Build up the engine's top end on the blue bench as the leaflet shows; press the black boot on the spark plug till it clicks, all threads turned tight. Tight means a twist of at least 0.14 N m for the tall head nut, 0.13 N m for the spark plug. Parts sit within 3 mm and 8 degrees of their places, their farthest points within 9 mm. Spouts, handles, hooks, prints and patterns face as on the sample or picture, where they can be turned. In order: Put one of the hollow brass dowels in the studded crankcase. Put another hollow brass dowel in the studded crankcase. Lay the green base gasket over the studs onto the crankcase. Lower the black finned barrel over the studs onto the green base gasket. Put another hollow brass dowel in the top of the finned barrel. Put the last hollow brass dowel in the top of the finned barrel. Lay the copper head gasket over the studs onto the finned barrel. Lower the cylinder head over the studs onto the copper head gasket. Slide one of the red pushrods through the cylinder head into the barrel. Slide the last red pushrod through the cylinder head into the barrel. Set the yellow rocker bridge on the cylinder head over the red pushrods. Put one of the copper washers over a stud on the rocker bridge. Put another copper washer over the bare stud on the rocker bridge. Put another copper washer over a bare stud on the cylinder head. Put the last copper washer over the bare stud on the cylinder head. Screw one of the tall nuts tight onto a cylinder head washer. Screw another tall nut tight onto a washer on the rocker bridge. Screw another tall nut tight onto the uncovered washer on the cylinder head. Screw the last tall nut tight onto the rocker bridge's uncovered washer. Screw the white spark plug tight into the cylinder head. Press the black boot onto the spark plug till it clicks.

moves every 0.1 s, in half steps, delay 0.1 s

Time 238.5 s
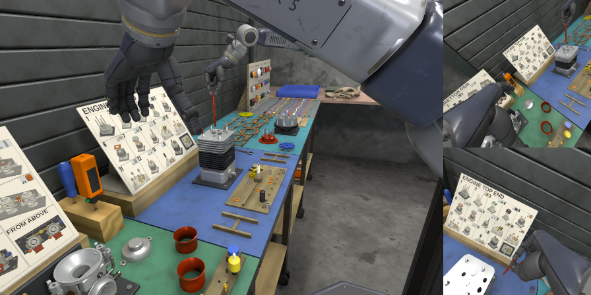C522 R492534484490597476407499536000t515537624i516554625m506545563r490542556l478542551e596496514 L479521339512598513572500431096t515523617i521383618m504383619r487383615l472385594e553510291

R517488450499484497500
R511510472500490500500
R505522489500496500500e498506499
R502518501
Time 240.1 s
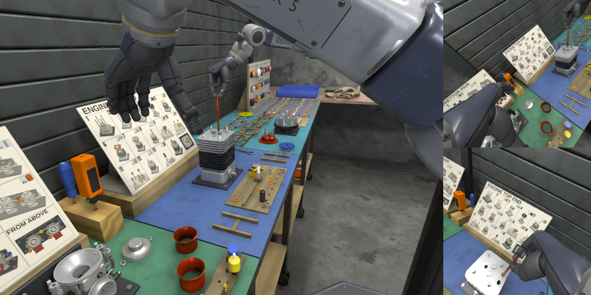C522 R495535473490596474403497525000t515537624i516554625m506545563r490542556l478542551e596498514 L479521339512598513572500431096t515523617i521383618m504383619r487383615l472385594e553510291

R504508500
R504508502
hold
hold
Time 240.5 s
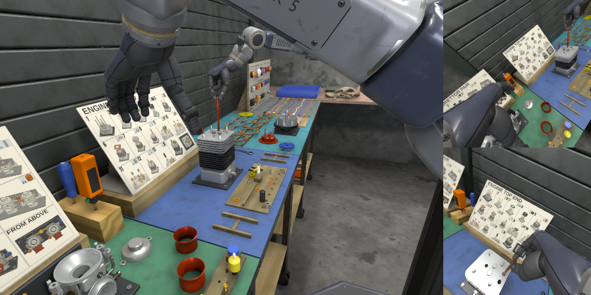C522 R495537473490596474403497524000t515537624i516554625m506545563r490542556l478542551e597499514 L479521339512598513572500431096t515523617i521383618m504383619r487383615l472385594e553510291

hold
R503512499
R503524499
R504530502
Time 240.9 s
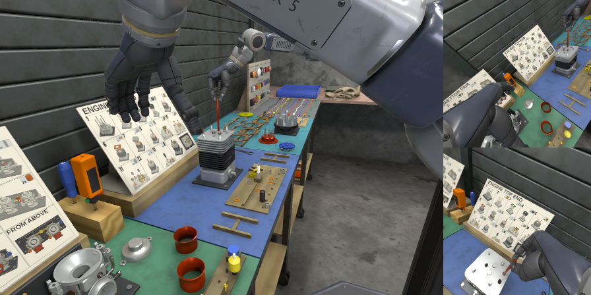C522 R495539473490596474403497524000t515537624i516554625m506545563r490542556l478542551e597500514 L479521339512598513572500431096t515523617i521383618m504383619r487383615l472385594e553510291

R504530502
R502530501e502512496
R502530501e502512496
R504530500e502516496
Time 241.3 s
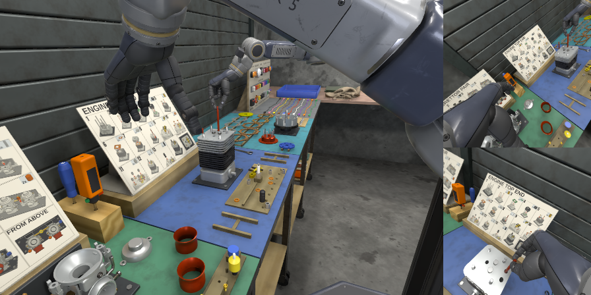C522 R495546473490596474403497524000t515537624i516554625m506545563r490542556l478542551e597504514 L479521339512598513572500431096t515523617i521383618m504383619r487383615l472385594e553510291

R504530500e502518496
R502530501e500514496
R502530501
R504530500
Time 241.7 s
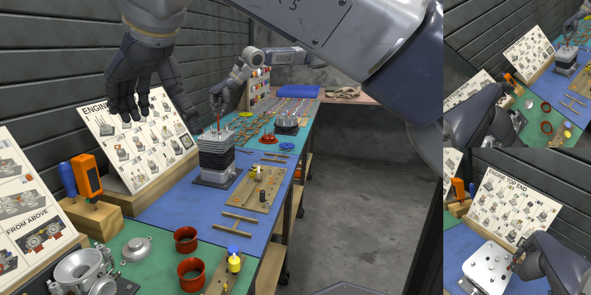C522 R495553473491596474403497525000t515537624i516554625m506545563r490542556l478542551e598507513 L479521339512598513572500431096t515523617i521383618m504383619r487383615l472385594e553510291

R504530502
R504530502
R502530501
R503528499
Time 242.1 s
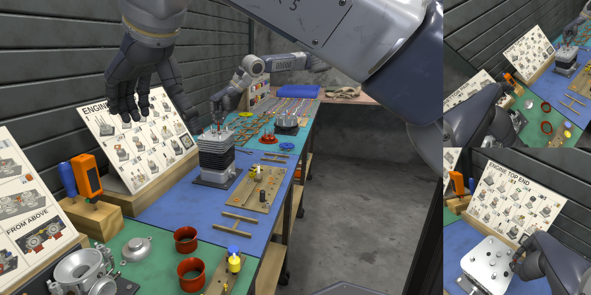C522 R495560473490596474403497524000t515537624i516554625m506545563r490542556l478542551e598511512 L479521339512598513572500431096t515523617i521383618m504383619r487383615l472385594e553510291

R503522499
R504512502
hold
Rt501512496r500501500
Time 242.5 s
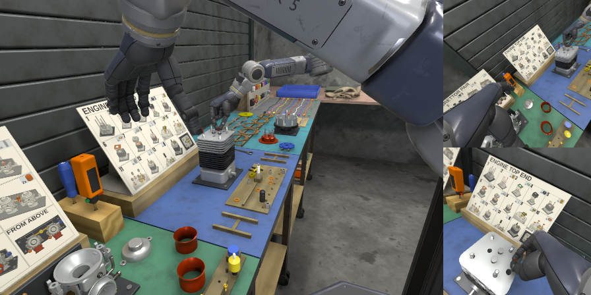C522 R495565473490596474403497524000t515540623i517551624m506545563r489542556l478542551e599514511 L479521339512598513572500431096t515523617i521383618m504383619r487383615l472385594e553510291

Rt501506498i501495498
Rt500502499i500499499
R503498504t500499500i500501500r500499501
Rt500493501i499508501m500501503r500498504l500499501e496492503
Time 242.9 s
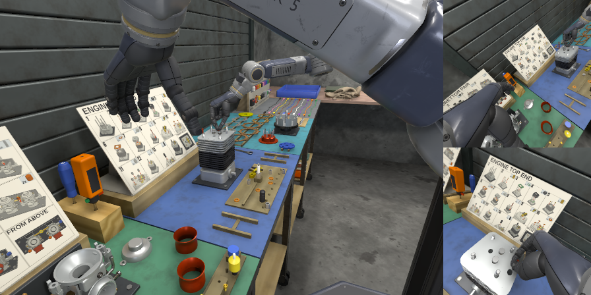C522 R495565472490596474403497524000t516541623i517551624m506545563r490543556l478542551e599514511 L479521339512598513572500431096t515523617i521383618m504383619r487383615l472385594e553510291

Rt500492501i499509501
Rt499490501i498511501m500498507r500499504l501498505
Ri499509501m500499504l500499503
Rt499494501i499504501m500500504r500500502l501498506
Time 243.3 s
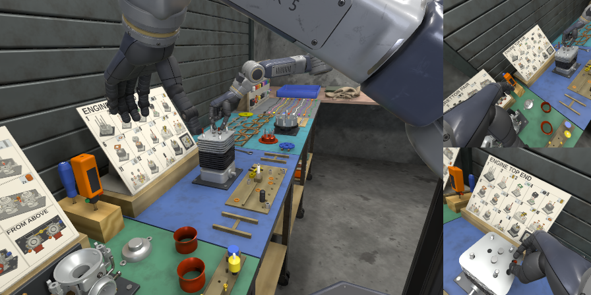C522 R495565473490596474403497525004t516533624i516561625m506544568r490541560l478540554e599513512 L479521339512598513572500431096t515523617i521383618m504383619r487383615l472385594e553510291

Rt499495501m500500502r500500502
R502498501i500499500m500500502l501499504
Rt499496501m500500502r500500502
Rm500500502r500500502
Rr500500502l500500501
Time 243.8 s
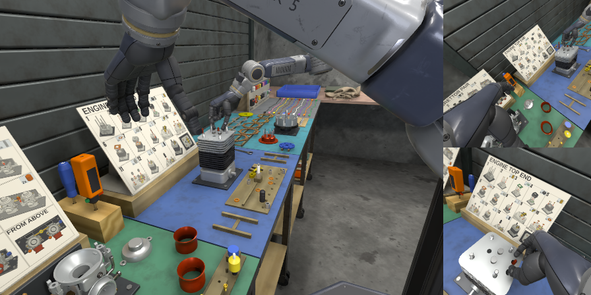C522 R495564473490596474403497525010t515528624i515563625m506544572r490541563l479539559e598513512 L479521339512598513572500431096t515523617i521383618m504383619r487383615l472385594e553510291

Rt499499500m500500502r500500502
Rt499500500m500499502r500499502
Rt500501500
Rt500502500
hold
R502502501t500502500
Rt500502500
hold
